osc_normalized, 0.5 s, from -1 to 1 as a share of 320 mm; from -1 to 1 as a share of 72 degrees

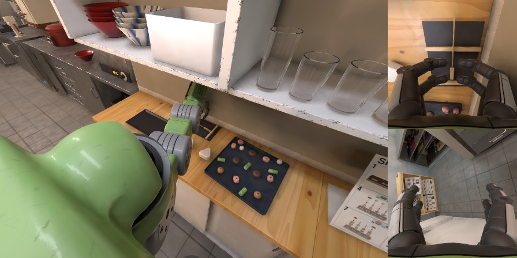R 215 -614 101, -44 -61 -66, -1 74 -68, 126, tips 18 -74 147, 18 74 147, -18 74 147, -18 -74 147. L 596 570 65, 0 0 -100, 98 19 0, 16, tips 18 16 130, 18 -16 131, -18 -16 131, -18 16 131. Base. Head 48 44. Camera 89 62 674, 48 53 -69, 74 -67 0

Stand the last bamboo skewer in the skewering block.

[0.000, 0.000, 0.000, 0.000, 0.000, 0.000, -1.00, 0.000, 0.000, 0.000, 0.000, 0.000, 0.000, 0.000, 0.000, 0.000, 0.000, 0.000, 0.000, 0.005, -0.025, -0.060, -0.005, 0.001, -0.009, 0.77, 0.000, -0.004, -0.001, 0.000, 0.003, -0.001, 0.000, 0.005, -0.001, 0.000, -0.003, 0.000, 0.000, 0.000, 0.000, 0.000, 0.000]
